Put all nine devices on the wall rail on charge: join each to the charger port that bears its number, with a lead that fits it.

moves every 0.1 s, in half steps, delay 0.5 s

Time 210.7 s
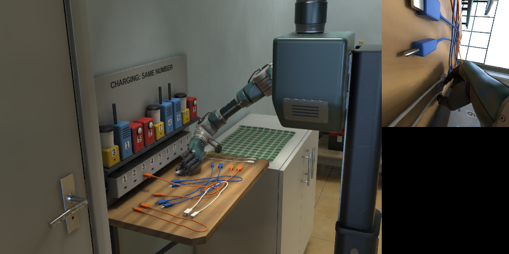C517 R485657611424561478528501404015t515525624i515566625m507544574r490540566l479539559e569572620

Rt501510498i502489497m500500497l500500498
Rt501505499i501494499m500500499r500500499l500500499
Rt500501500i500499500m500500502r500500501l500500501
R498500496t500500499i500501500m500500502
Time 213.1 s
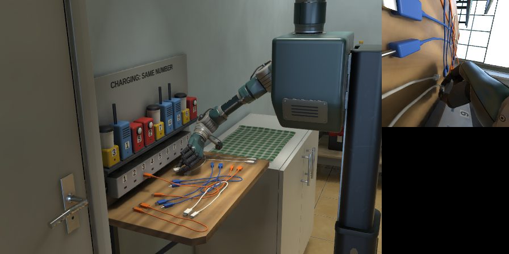C517 R488651609423561482524501403005t515533624i518560625m506545563r490542556l478542551e580565624

R502490552495554503500t501511497i501488496
R491492554496550505500t501510497i502490497
R481498546498540503500t501513496i502487495
R477502533499524502500t502515495i503485494
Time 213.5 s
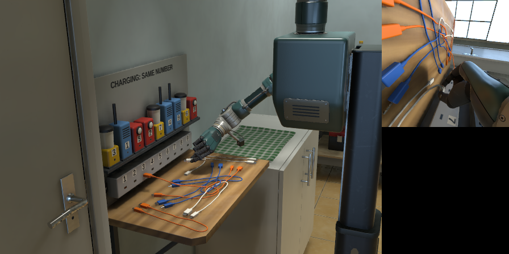C517 R499645615421561506491498400005t516532624i516559625m506545563r490543556l478542551e596560625

R478502518500512500500t502518494i503482493
R489500507t501512496i502489496
Rt501509497i501491497
hold
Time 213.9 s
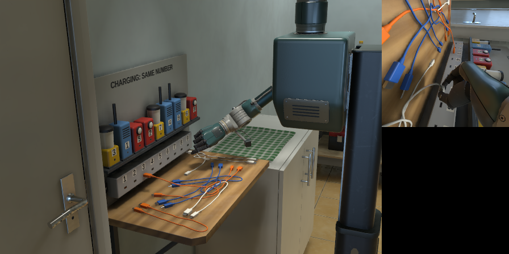C517 R499643628428561534452493412005t516532624i516560625m506545563r490543556l478542551e605560624

hold
Rt500509498
hold
R500498497507496498500
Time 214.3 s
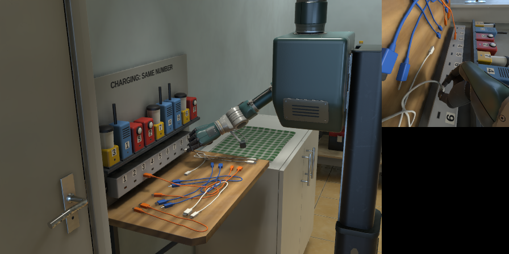C517 R495643634433561542442493419005t516533624i516559625m506545563r490543556l478542551e603563624

R498498499512490494500
R496496499509492495500
R496498499
R497500498
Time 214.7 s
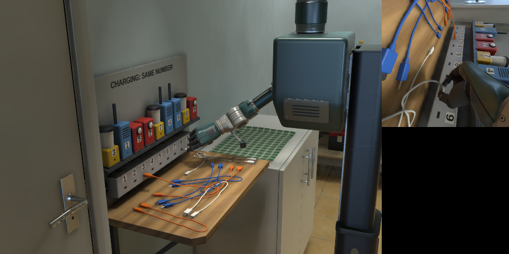C517 R495643634433561542442493419005t516532624i516560625m506545563r490543556l478542551e603563624

R497498500
R497498500
R496498499501498498500
R494498501
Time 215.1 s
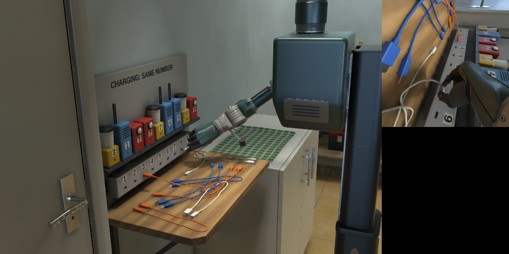C517 R495643634432560542446499416005t516532624i516560625m506545563r490543556l478542551e602561624

R494498501503498500500t500511497i501490497
Rt501511497
Rt501513496i502488496
R500498500501500498500t501515495i502485494
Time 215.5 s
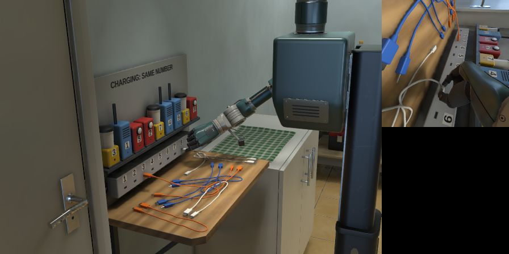C517 R494643635433561542446499416005t516532624i516560625m506545563r490543556l478542551e601561624

Rt501518494i503482493
Rt502520493i504480492
Rt502522491i504478491
hold
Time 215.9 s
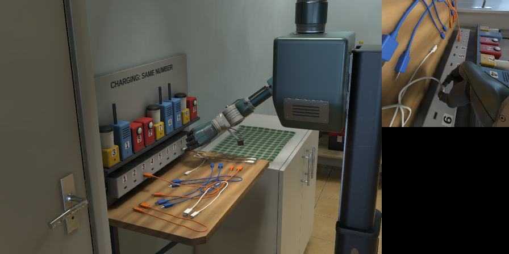C517 R493643635432560542448501415005t516533624i516559625m506545563r490543556l478542551e600561625

R498498499t502519493i500482492
Rt504520493i501480491
Rt504521492i502479490
hold
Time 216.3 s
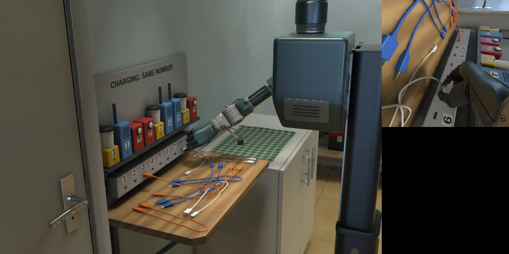C517 R493643635433561542448501415004t516533624i517559625m506545563r490543556l478542551e599561625

Rt504519493i496481491
Rt506522492i502479491
hold
Rt504522491
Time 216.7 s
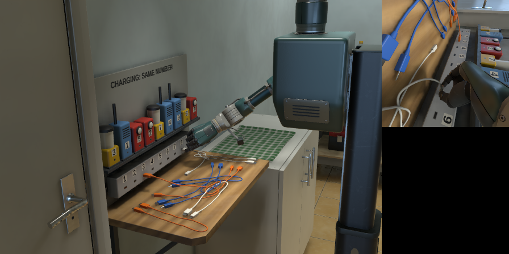C517 R493643635433561542448501415003t515534623i519558625m506545563r490543556l478542551e599561625

Ri498478489
hold
R501500496
R503500492
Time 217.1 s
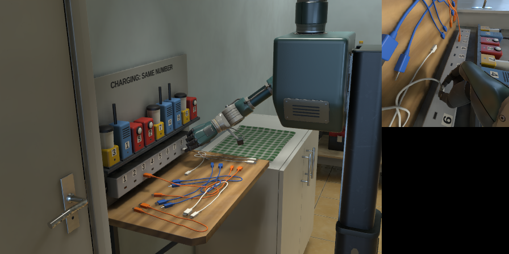C517 R493643635433561542448501415004t516533624i520559625m506545563r490543556l478542551e599561625

R506498492t506522491i496478489
R509498495t508517494i494482492
R509498495t508509498i495491497m500501499
Rt505510497i501494498
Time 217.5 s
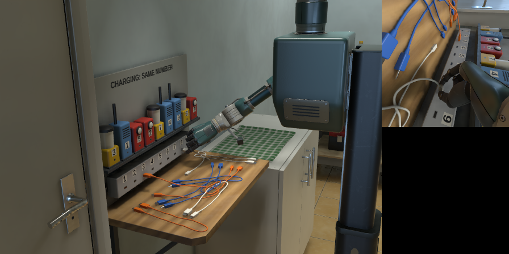C517 R493643635433561542447501415003t516533623i524558625m506545563r490543556l478542551e599561625

Rt499510497
Ri501492497
Rt497508498m500500501
Rt498506499i501492498
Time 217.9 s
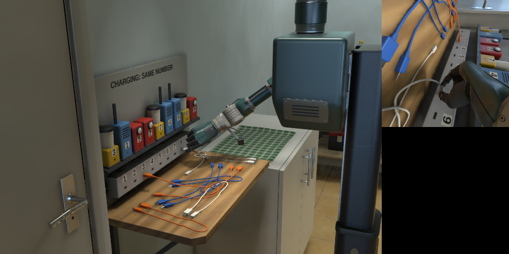C517 R494643634433561542448501415004t516532624i516558624m506545563r490543556l478542551e600560625

R504496495i501493498
R505494497t499506498i501494498
Rt499505498
Ri500495499m500499501l500500501
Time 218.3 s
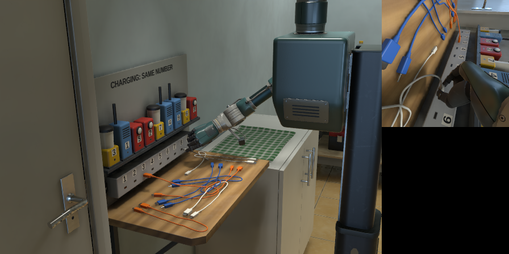C517 R494643634433561542448501415005t520533623i516560625m506546562r490543556l478542551e601560625

Rr500500501
Rt500505499
Ri501494498m500500501l501499501
R501498498503494500500
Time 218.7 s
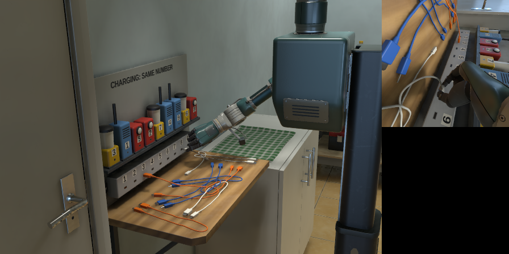C517 R495642634433561542448501415006t518532624i516560625m507546563r490543556l478542551e601560625

R501500498505486497500
R500500500505480494500
R500500500506478492500
R500500500505484494500t499505499m500500501r500499501
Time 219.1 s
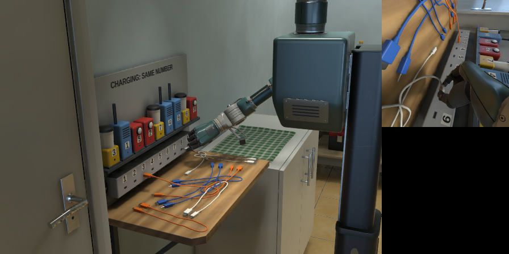C517 R495642634433561542448501415005t517532623i515560625m507545563r490543556l478542551e601560625

hold
hold
R502498497
hold
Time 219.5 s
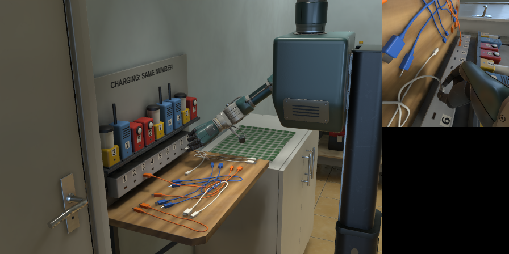C517 R495643634431561538455504411006t517532624i516560625m507545564r490543557l478541552e599558625

hold
hold
hold
R500498497496504502500
